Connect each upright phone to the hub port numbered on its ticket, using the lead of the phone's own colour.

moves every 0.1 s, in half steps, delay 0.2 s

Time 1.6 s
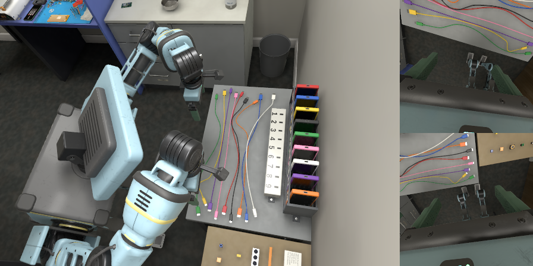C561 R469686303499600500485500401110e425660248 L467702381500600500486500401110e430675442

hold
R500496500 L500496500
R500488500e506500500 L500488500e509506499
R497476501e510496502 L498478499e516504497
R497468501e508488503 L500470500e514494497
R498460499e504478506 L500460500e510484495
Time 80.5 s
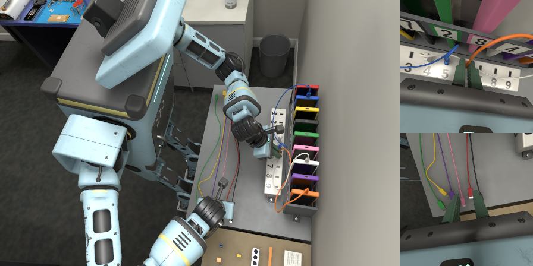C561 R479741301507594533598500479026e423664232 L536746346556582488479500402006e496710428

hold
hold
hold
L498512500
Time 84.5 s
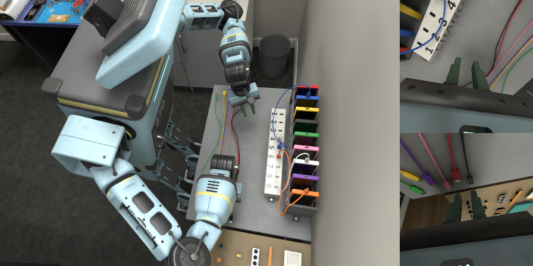C561 R483750294494585447599498486019e465675254 L512741394517597481402515490023e498688482

R505504495476500505500e543490542 L497510556513534505500
R505506495476498505500e542490545 L497510558513536505500
R503506495478498504500 L499510557514536507500
R503504495478500502500e531500541 L499510557514534507500
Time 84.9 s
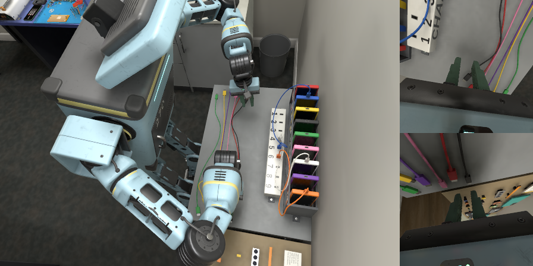C561 R484751293493576435599499487019e472674261 L511743405510598486402512514023e496684488

R501504496476500503500e534496546 L499510557513534505500
R503504495476498503500 L499512557513536505500
R504504497478498504500 L499518555513534505500
R504504497478498504500e523508542 L500540539509524504500
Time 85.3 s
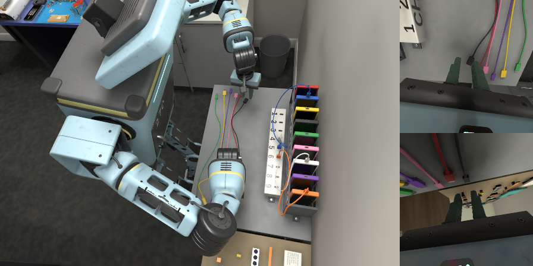C561 R485752292492563423599499489019e479673270 L511745417503600494409505540023e492679494

R503504495478498504500e526498548 L500558522504514501500
R504502497 L500544510
R502498500496500499500 L500514502
R500500500
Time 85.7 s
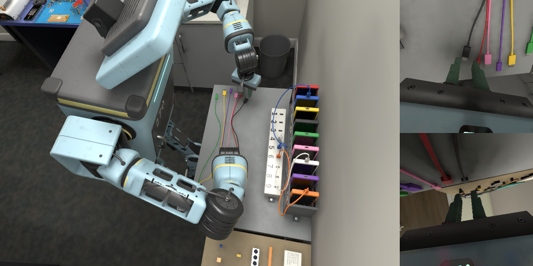C561 R485753291491550414600500490019e484675280 L511754425500600499416500555023e490679496

hold
hold
hold
R504514499500504502500 L504512497
R505524497500506502500 L505524495
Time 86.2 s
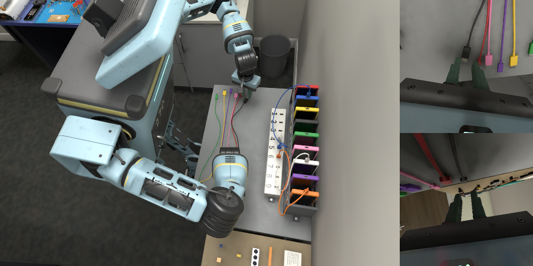C561 R486753291492550414600499490019e485675281 L511755425500600499416500554023e489680496

R504524499 L504526497
R502518500 L502518500
R500516500 L500516500
R500514500 L500514500
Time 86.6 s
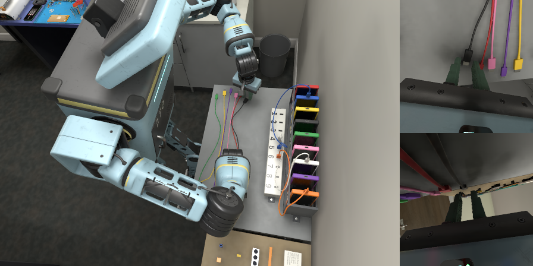C561 R486757291489550414599500487019e484677282 L512759424500600499416500554023e490682495

R500510500 L500508500
hold
L500502500
R500504500502500500481 L500502500500500500477
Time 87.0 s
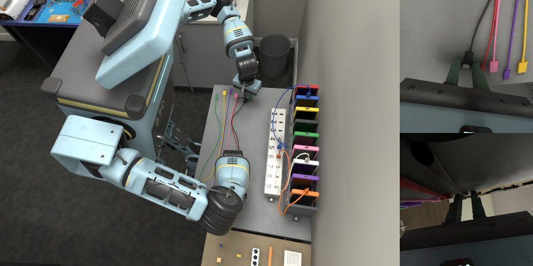C561 R486759291489549414599500487019e484679283 L512761424500600499416501554023e490683495

hold
hold
hold
hold
